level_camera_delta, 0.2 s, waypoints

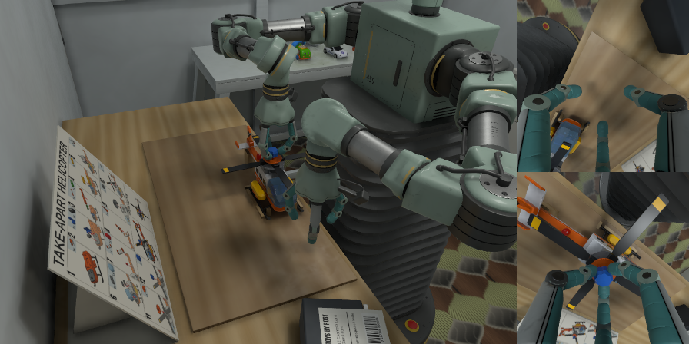R 45 534 838, 0 100 1, 46 1 -89, 22, tips 0 -18 146, 18 7 146, -17 12 147. L 122 564 604, 0 100 0, -13 0 -99, 70, tips 0 43 145, 37 -21 145, -37 -22 145. Base. Camera 686, 1 58 81, 100 -2 0

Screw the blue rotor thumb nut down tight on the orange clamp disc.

R500500501500501500499t500499500i501501500m499500500 L500500500500500500501t500500500i499500500m500500500 B500500500
